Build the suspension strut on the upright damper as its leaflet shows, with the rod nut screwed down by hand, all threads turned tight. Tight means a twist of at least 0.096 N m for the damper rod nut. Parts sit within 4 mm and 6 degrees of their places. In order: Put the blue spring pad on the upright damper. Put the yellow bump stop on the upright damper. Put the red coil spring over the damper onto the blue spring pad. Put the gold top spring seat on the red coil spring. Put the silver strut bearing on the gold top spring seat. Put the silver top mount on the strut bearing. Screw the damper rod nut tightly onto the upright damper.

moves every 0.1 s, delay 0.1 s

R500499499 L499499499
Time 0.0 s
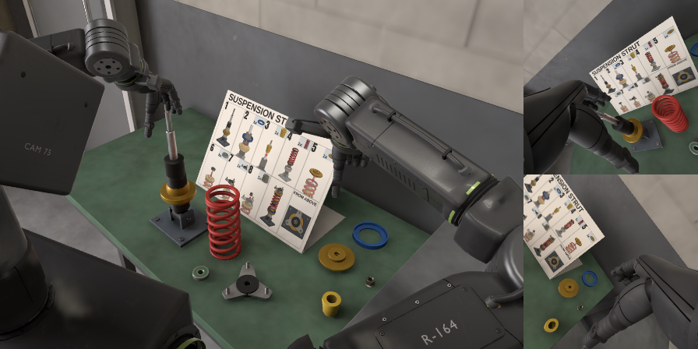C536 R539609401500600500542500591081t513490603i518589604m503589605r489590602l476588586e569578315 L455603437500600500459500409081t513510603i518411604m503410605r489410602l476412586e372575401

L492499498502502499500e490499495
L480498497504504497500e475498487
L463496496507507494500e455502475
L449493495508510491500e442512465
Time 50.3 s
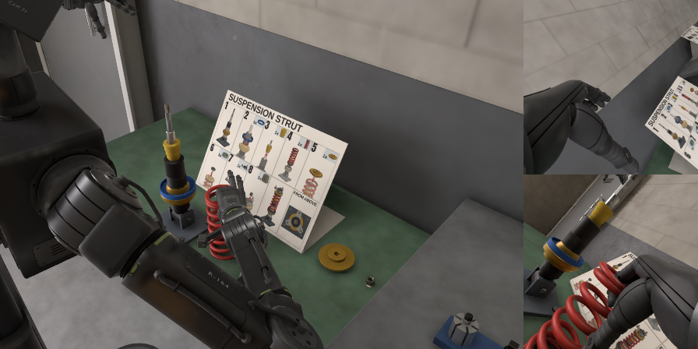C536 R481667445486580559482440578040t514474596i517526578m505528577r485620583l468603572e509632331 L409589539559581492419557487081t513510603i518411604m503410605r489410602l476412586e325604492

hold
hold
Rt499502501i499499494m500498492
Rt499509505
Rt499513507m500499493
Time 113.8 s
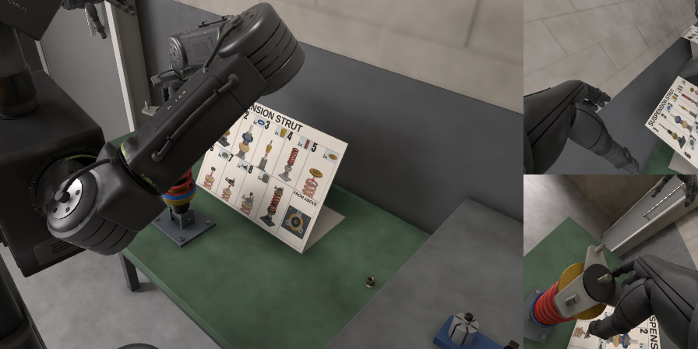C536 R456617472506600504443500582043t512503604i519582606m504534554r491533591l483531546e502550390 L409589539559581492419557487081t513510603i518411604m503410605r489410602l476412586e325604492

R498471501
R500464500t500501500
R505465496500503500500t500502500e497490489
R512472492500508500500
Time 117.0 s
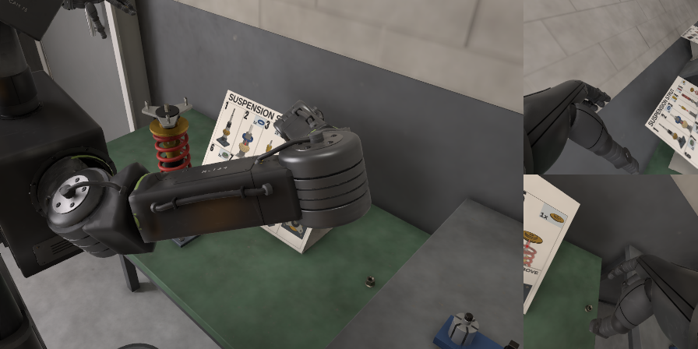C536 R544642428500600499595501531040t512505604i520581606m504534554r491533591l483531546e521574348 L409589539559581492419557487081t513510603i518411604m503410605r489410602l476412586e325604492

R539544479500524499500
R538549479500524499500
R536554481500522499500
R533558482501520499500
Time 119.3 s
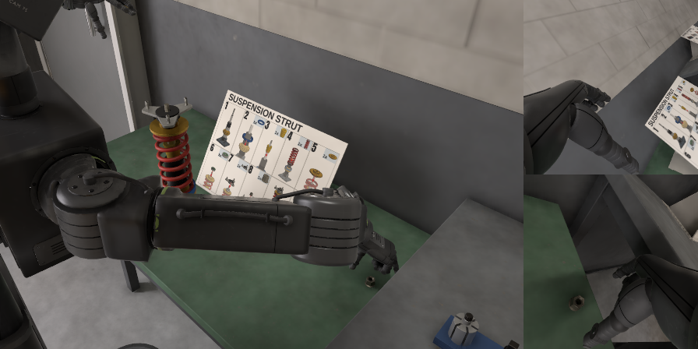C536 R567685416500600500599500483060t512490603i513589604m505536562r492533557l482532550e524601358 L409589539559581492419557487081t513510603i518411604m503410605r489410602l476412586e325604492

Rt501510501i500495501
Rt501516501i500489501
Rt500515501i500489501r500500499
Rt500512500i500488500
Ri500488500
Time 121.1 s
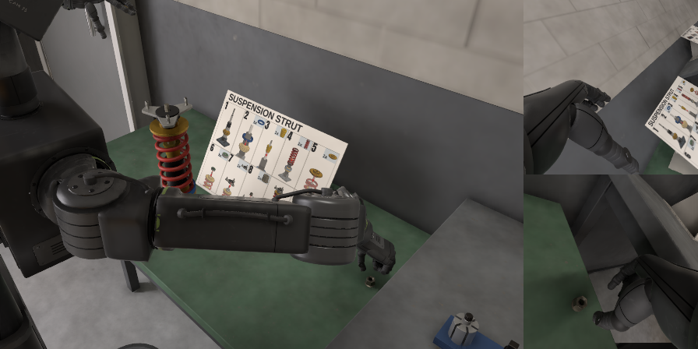C536 R568689418500600500599500483023t513515604i513564605m505536562r492534555l482532550e524603361 L409588539559581492419557487081t513510603i518411604m503410605r489410602l476412586e325604492

R501525509
R501522505
R500519502
R500517500
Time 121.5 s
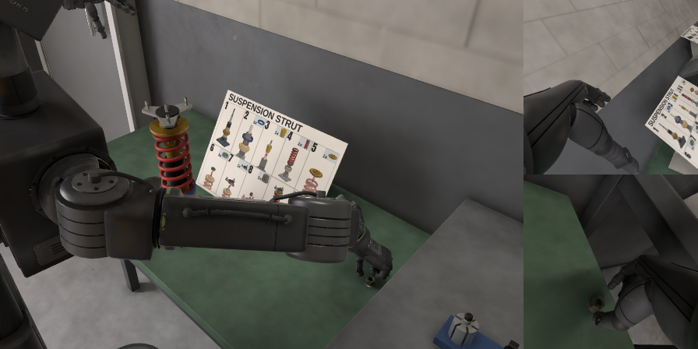C536 R568697420500600499598500482023t513514604i513564605m505536562r492534555l482532550e523609366 L409589539559581492419557487081t513510603i518411604m503410605r489410602l476412586e325604492

R499513499e498507508
R499508499
hold
hold
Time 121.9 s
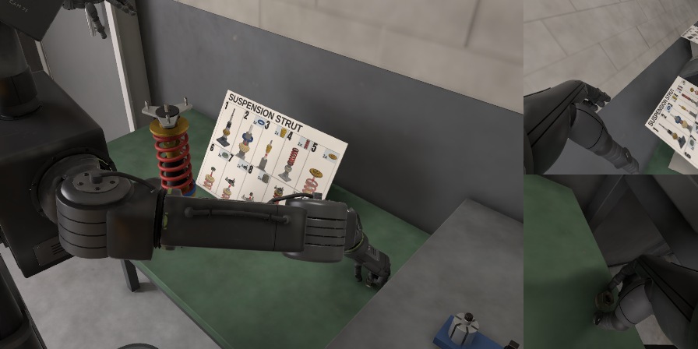C536 R568700420500600500598500482023t513514604i513564605m505536562r492534555l482532550e522610368 L409589539559581492419557487081t513510603i518411604m503410605r489410602l476412586e325604492

hold
Rt500505500i500496500
hold
Ri500496500
Rt500504500i500496500
Ri500496500
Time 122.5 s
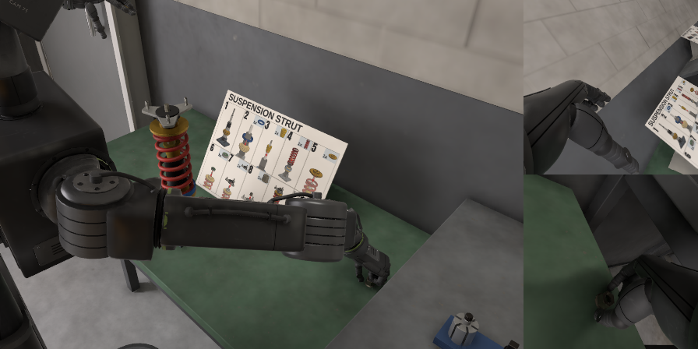C536 R568700420500600500598500482016t513519604i513560605m505536562r492534555l482532550e522610368 L409589539559581492419557487081t513510603i518411604m503410605r489410602l476412586e325604492

Rt500503500
Rt500503500i500496500
Rt500503500i500496500
Rt500503500
Rt500503500i500496500
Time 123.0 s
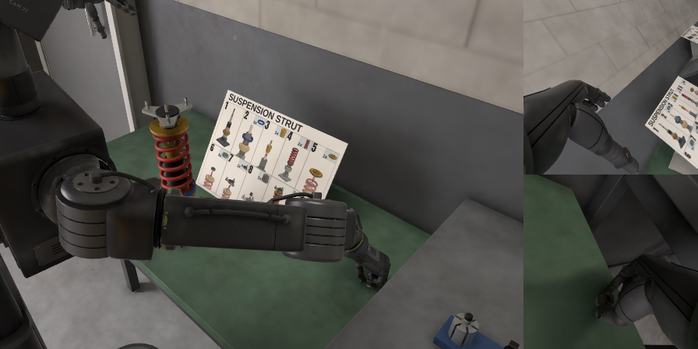C536 R568700420500600500598500482010t513523604i513555605m505536562r492534555l482532550e522610368 L409589539559581492419557487081t513510603i518411604m503410605r489410602l476412586e325604492

Rt500503500i500496500
Rt500499500i500498500
Rt500507498i501493498m500500499r500500499
Rt501515495i502485494m500500498r500500498l501501498
R500499499t502522492i503480492m500500497r500500497
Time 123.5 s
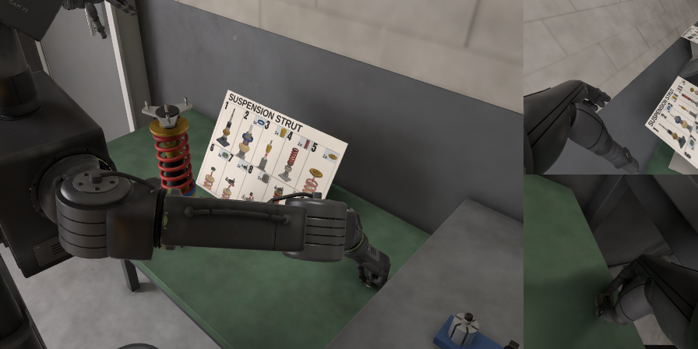C536 R568700420500600500598500482007t513525604i513552605m505536561r492534555l482533549e522610368 L409589539559581492419557487081t513510603i518411604m503410605r489410602l476412586e325604492

R500496499i503481492
R500491499t502521492m500500497r500500498l500500498
R500487499i504481492r500500498
R500484499m500500497r500500498l500500498
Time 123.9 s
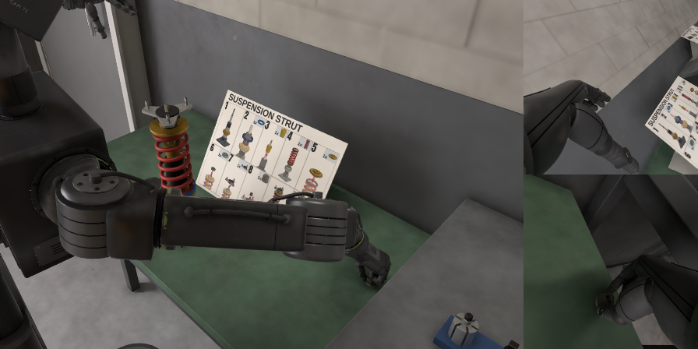C536 R568698420500600500598500482005t513526604i514552605m505536558r492534552l482533547e523609367 L409589539559581492419557487081t513510603i518411604m503410605r489410602l476412586e325604492

R499482499r500500498l500501498
R500484499
Rt509518494i493481491m500500498r500500498l500501498
R500495499t511517494i493480490m500500498r500501498
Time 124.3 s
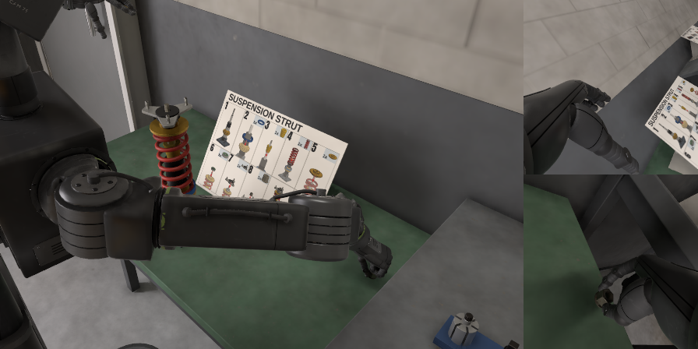C536 R568693420500600500598500482001t507530602i523550605m505536556r492534550l482534545e523606365 L409589539559581492419557487081t513510603i518411604m503410605r489410602l476412586e325604492

Rt513517494m500500498l500501498
Rt512520492i500480491m500501498
Rt506521492i503482493r499501499
R500497499t500521492
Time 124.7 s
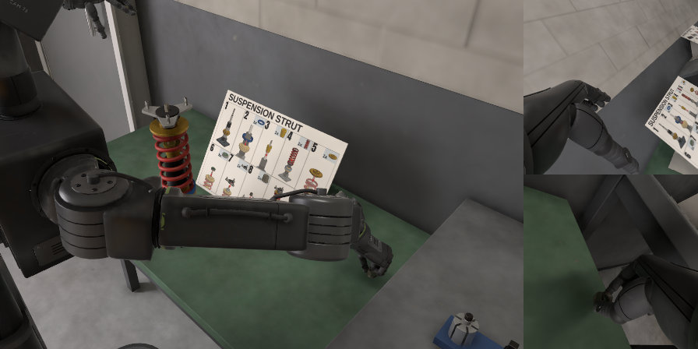C536 R568693420500600500598500482006t520526604i515551605m505537553r492535548l482535543e523606365 L409589539559581492419557487081t513510603i518411604m503410605r489410602l476412586e325604492

R500485499
R500470499t497520492r500501499e503483493
R500452499e504473488
R500440499t496519493i504481492e503465484
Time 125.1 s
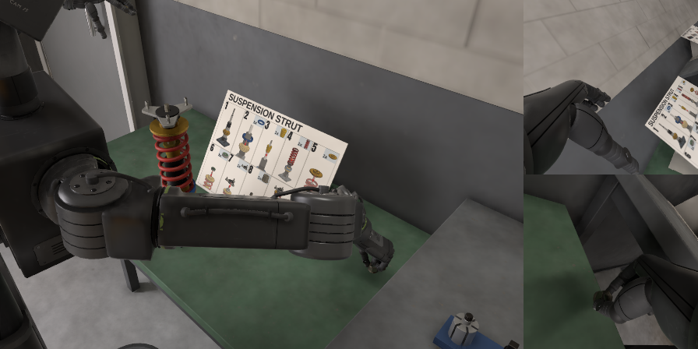C536 R568685420500600500598499482005t519527604i513552605m505537553r491536547l482535543e524601363 L409589539559581492419557487081t513510603i518411604m503410605r489410602l476412586e325604492

R499432499e502464482 Le500499500
R499429499e500465483
R498428499500499501500i499479490e498466482
R495428501500498501500e496462486
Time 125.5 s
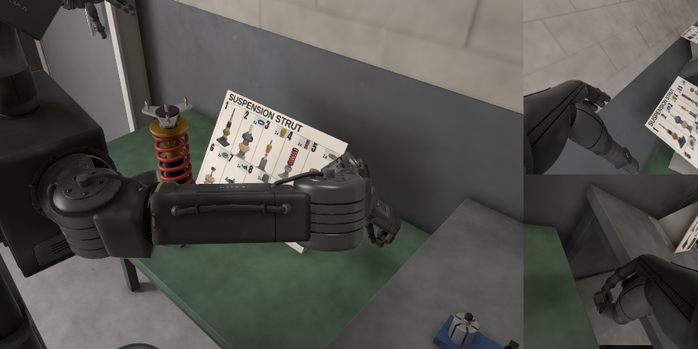C536 R568662420501600500598499483004t511527604i521551605m505537553r492536547l482535543e525589356 L409589539559581492419557487081t513510603i518411604m503410605r489410602l476412586e325604492

R489430504500494501500t507519492i496479490e494459488
R481432508500489501500t511519492i492481490e492457491
R472437512499484501500e490459491
R464442514499480501500t512521492i500481492e490465491
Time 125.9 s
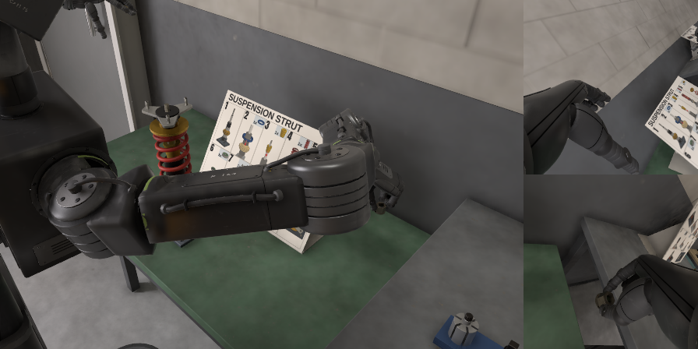C536 R563639423500600500600500493006t516525604i513551604m505537553r492536547l482535543e522576352 L409589539559581492419557487081t513510603i518411604m503410605r489410602l476412586e325604492

R459449516499478501500t505522491i503484493e491473491
R457456518499476501500t499522492e490473493
R456462518499476501500t496520492i503483493e490474497
R456467519500475501500t494519493i503481492e490476498
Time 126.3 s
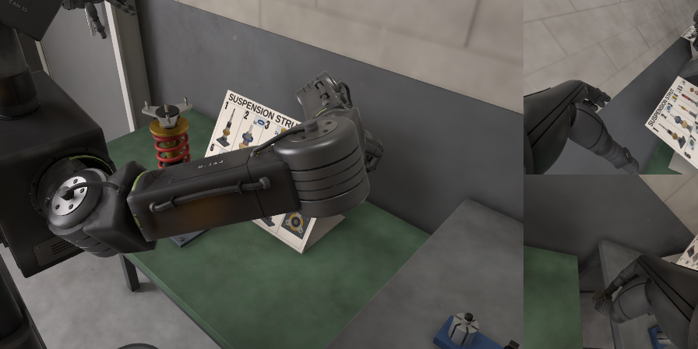C536 R549623429500600499598500519004t521528603i513552605m505537553r492536547l482535543e519566349 L409589539559581492419557487081t513510603i518411604m503410605r489410602l476412586e325604492

R455472519500475501500
R455475518500475501500
R455477518499475501500
R456479518499475501500
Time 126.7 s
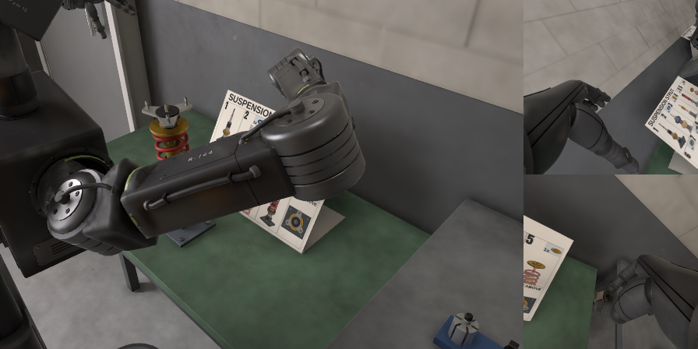C536 R534615435500600498589501546005t518527604i513552605m505537553r492536547l482535543e516561349 L409589539559581492419557487081t513510603i518411604m503410605r489410602l476412586e326604492

R456481519499475501500e496490507
R456483519500475501500e496490508
R455485519500475501500t498519493i504480492e496490510
R455486518500475501500
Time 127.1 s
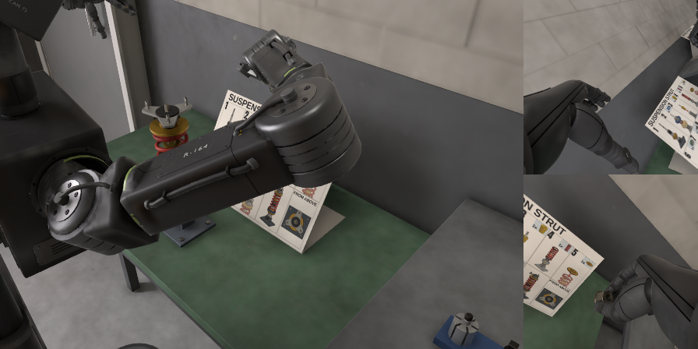C536 R519609442500600497572502569005t517527604i515552605m505537553r492536547l482535543e515557351 L409589539559581492419557487081t513510603i518411604m503410605r489410602l476412586e326604492

R455487518500475501500
R455488518499475501500i495479491
R455489519499475501500t507518493
R456490519500475501500t511518493i493481491
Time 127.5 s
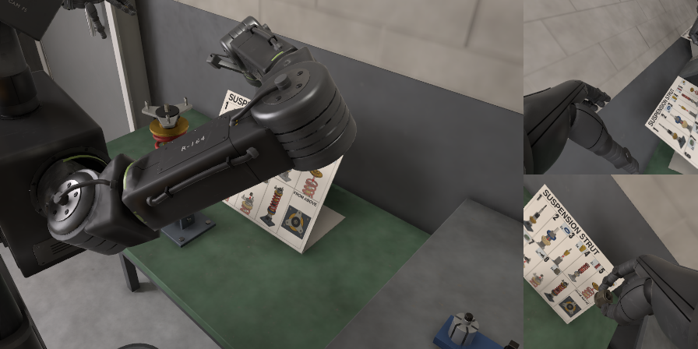C536 R504605448501600496549503587002t507529603i523549605m505537553r492536547l482535543e514555357 L409589539559581492419557487081t513510603i518411604m503410605r489410602l476412586e326604492

R456491519500475501500t513518493i494480490
R455492518500474501500
R455493518500475501500t511521492i499480491
R455495518500475501500t505522491i502482492
